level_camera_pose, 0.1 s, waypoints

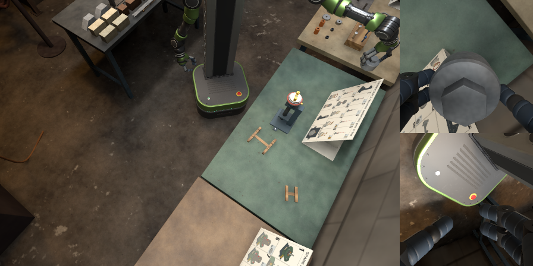R -81 1397 1138, 52 84 13, 44 -40 80, 29, tips 0 -24 145, 12 23 147, -12 23 146. L 889 1020 853, 1 100 -1, 100 -1 6, 67, tips 0 42 145, 12 -42 147, -12 -44 146. Base. Camera 2042, -2 92 40, 100 2 0
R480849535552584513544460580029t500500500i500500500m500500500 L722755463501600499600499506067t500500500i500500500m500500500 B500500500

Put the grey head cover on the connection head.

R480849535552584513544460581029 L708752456501600499600499506052t500476496i500520498m500519498
